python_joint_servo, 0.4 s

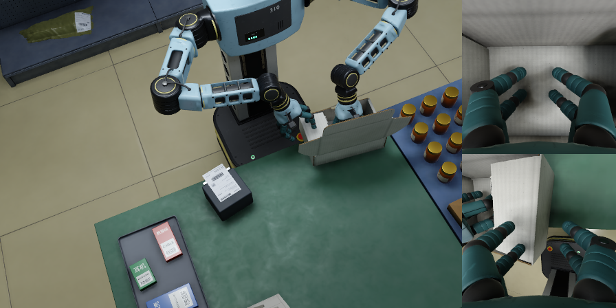R joints 98 40 -98 118 -98 62 -4, 444 -30 863, 26 34 -90, -4 -93 -36, 63, tips 19 -40 131, 19 39 131, -19 40 131, -19 -29 130. L joints 97 43 -109 113 -115 65 -21, 510 124 806, 43 -5 -90, -16 -99 -2, 34, tips 18 25 131, 19 -25 131, -19 -26 131, -19 23 130. Torso joints 575. Base. Camera 1303 -437 2368, -50 9 -86, 37 92 -12
right.servo_j([1.702, 0.705, -1.712, 2.066, -1.714, 1.079, -0.064])
right.gripper.move(0.063)
right.move_thumb(0.019, -0.040, 0.131)
right.move_index(0.019, 0.039, 0.131)
right.move_middle(-0.019, 0.040, 0.131)
right.move_ring(-0.019, -0.029, 0.130)
left.servo_j([1.698, 0.748, -1.901, 1.978, -2.013, 1.131, -0.373])
left.gripper.move(0.034)
left.move_thumb(0.018, 0.025, 0.131)
left.move_index(0.019, -0.025, 0.131)
left.move_middle(-0.019, -0.026, 0.131)
left.move_ring(-0.019, 0.023, 0.130)
torso.move(0.575)
base.move(0.000, 0.000, 0.000)

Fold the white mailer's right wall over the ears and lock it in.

right.servo_j([1.687, 0.567, -1.763, 1.998, -1.795, 1.143, 0.034])
right.gripper.move(0.064)
right.move_thumb(0.018, -0.041, 0.132)
right.move_index(0.019, 0.040, 0.131)
right.move_middle(-0.019, 0.039, 0.131)
right.move_ring(-0.019, -0.048, 0.131)
left.servo_j([1.674, 0.742, -1.912, 1.969, -2.036, 1.107, -0.350])
left.gripper.move(0.035)
left.move_thumb(0.018, 0.026, 0.131)
left.move_index(0.019, -0.026, 0.130)
left.move_middle(-0.019, -0.020, 0.131)
left.move_ring(-0.019, 0.044, 0.134)
torso.move(0.573)
